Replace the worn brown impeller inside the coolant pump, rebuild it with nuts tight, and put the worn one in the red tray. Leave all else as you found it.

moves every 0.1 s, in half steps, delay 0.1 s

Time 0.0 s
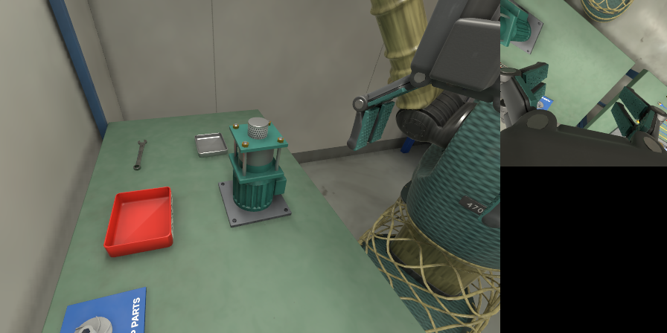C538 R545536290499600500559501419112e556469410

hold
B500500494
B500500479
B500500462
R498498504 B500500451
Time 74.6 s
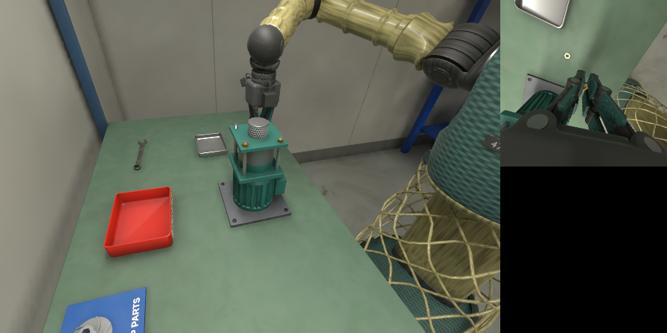C538 R512595402501600501597499523008e556514511

R504586502500570502500e487522493
R502568502500546500500
R500548500
R500528498500504502500
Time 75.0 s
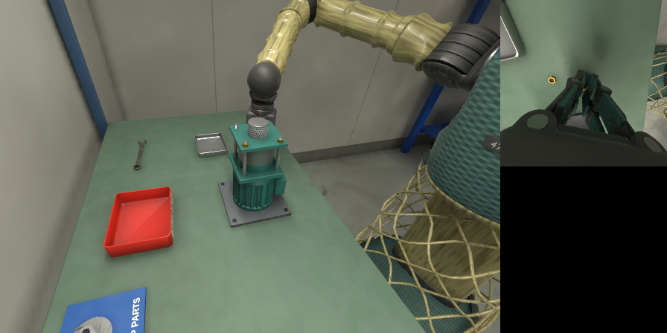C538 R513613403501600501598499479008e553517509

R502510498
hold
hold
R500502500500500500510
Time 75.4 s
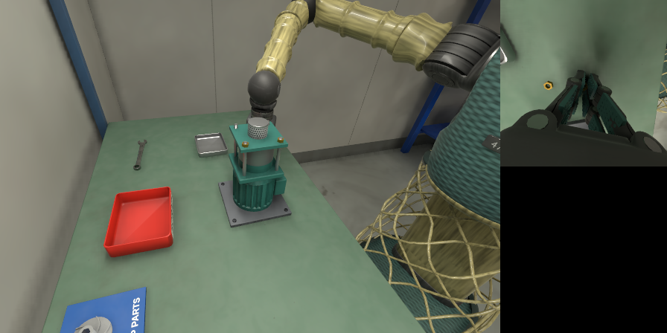C538 R513615403500600501598500478008e553517509

hold
hold
hold
R500496500
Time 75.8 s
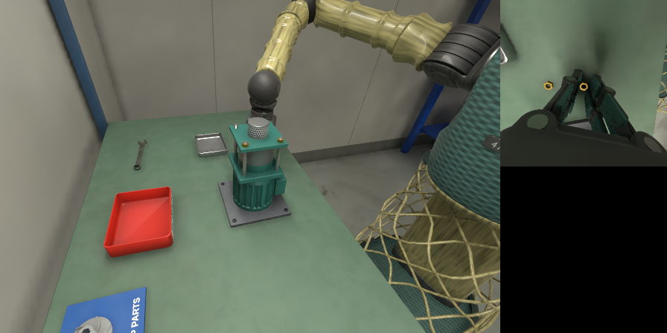C538 R513615403500600501598500478018e553517509

R500474500500506500500
R500444498500516500500
R501412494500542500500
R501392492500566500500e515484509
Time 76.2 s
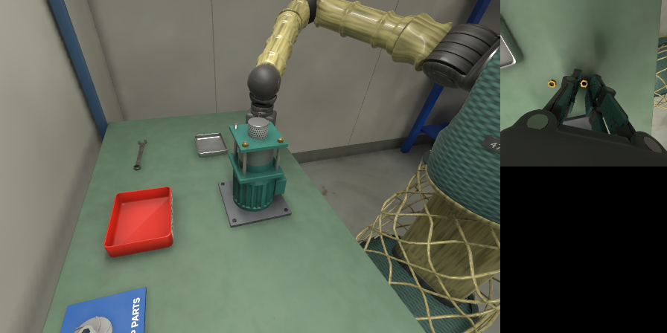C538 R513607403500600500595500469018e555516511

R499382486500576500500e510476505
R496380480500580498500e499466490
R493378468502580498500
R492384458502580498500
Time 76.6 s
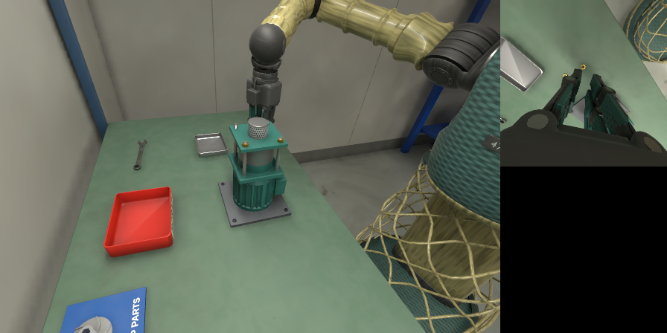C538 R512582400500600500563500422018e556509510

R489394447500580500500
R489408437500580500500e473426444
R486422427500578500500e468426432
R485436417500580500500e469418422
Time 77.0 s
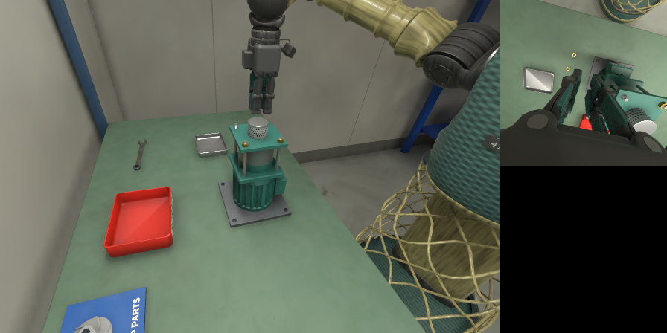C538 R510560388500600500508500400018e551492498

R482450407500580500500e466420411
R481462399500580500500e466424401
R479478393500578500500e467430394
R479492395500580500500e469440394
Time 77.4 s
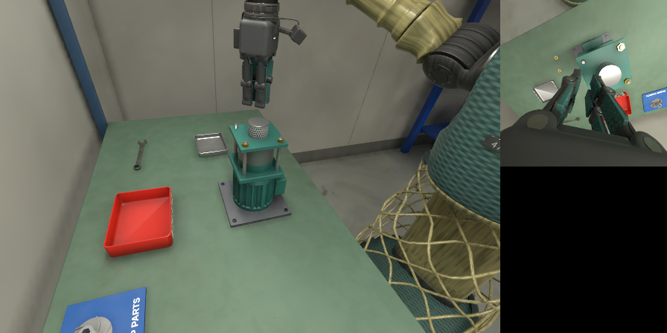C538 R506550367500600501451501413018e543475477

R484512409498580500500e474456406
R488530429498576502500e481470423
R492550458498564502500e486488449
R496562482498550500500e488502471
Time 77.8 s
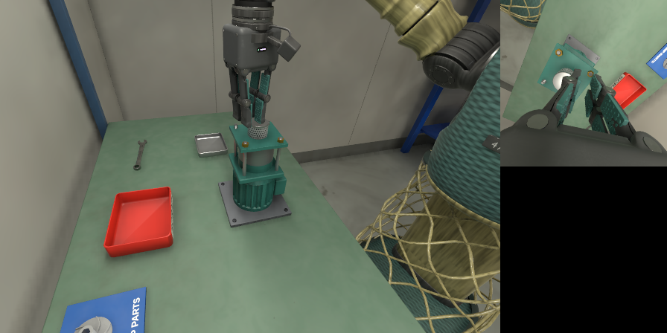C538 R502554349500600501412500453018e539468459

R498556496498528500500e489508489
R500538502e492510497
R502518502e496508500
R502506500500500500500e498504502
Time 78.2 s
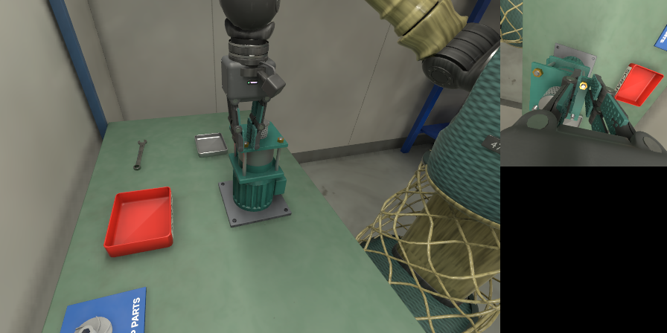C538 R502564348500600501405500469018e537469457

R500502500
hold
R500502500500500500482
hold
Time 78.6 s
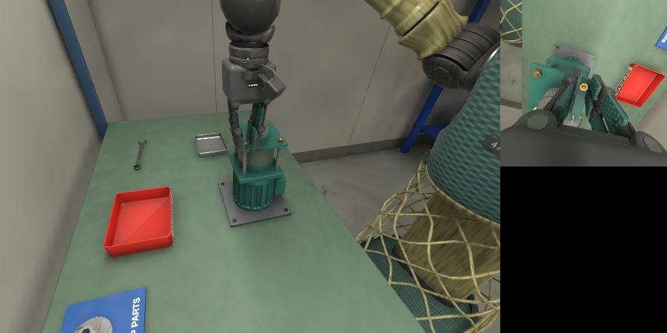C538 R502564348500600501405500469018e537470457

hold
hold
R502502500500492500500
R502500500500456500500
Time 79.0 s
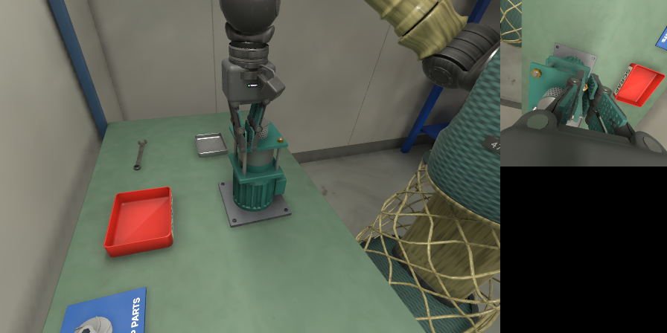C538 R502564348500600501405500469008e537470457

R502500500500416500500e487530513
R502500500500396500500
R502500500500392498500e485536515
R502500500500392498500
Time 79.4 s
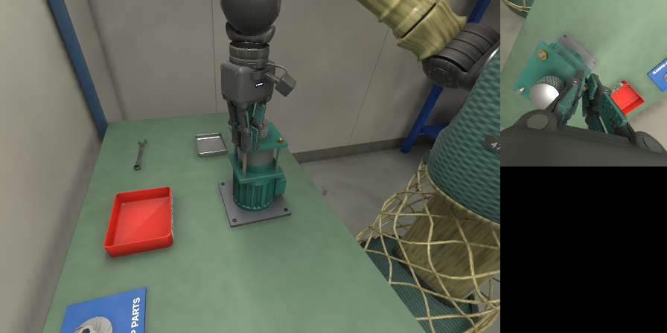C538 R502564348500600501440500420008e534476460

R502498500500392498500e487534513
R502498500498392500500
R502498500498392500500e491530511
R502498500500394500500e491528509
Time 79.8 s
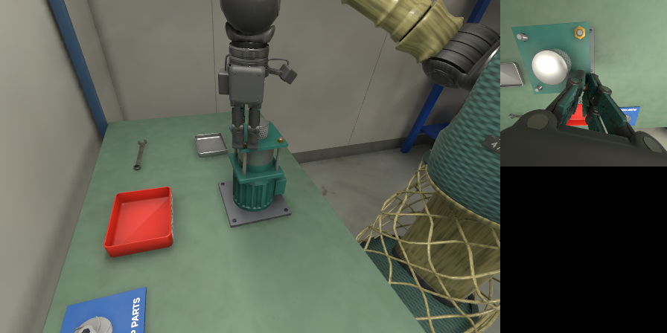C538 R502564348500600500516500401008e532482462

R502498498500394500500e491528507
R502498498500394498500
R502496500500394498500e490526505
R502496500500394500500
